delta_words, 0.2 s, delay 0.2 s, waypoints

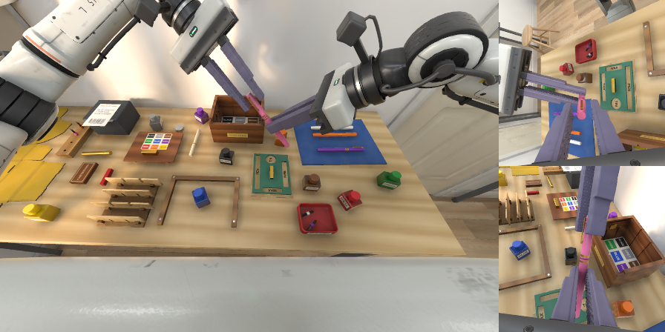R 59 270 300, -64 71 30, 43 0 90, 12. L 5 220 325, 64 71 -30, -76 65 -8, 29. Base. Head 0 56. Camera 452, 0 83 56, 100 0 0

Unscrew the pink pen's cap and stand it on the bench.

R right 0 tipaway 0 close 12 L right 0 close 29 B500500500 E499500
